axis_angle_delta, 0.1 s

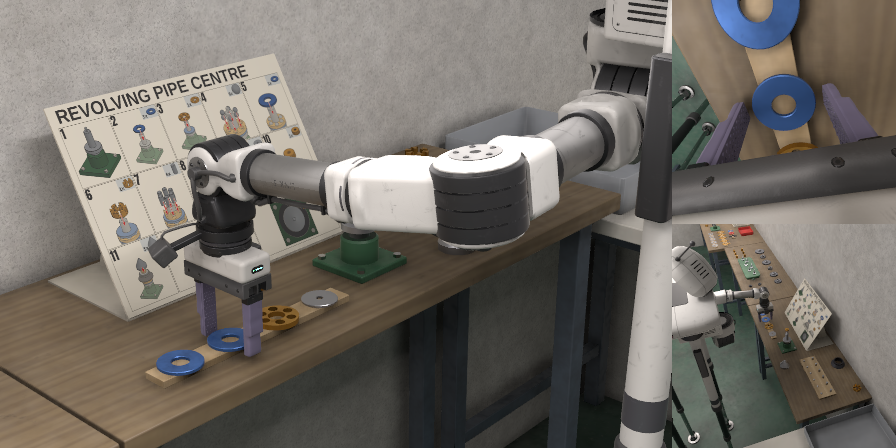R 568 385 879, 0 0 -100, 100 0 0, 72. Base. Camera -402 1193 1524, 65 -67 -37, -72 -69 -2

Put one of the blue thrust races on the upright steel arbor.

position: 0.0 0.0 0.0; rotation: 0.54 0.84 0.02 0.5; gripper: 5.1
base: 0.0 0.0 0.0
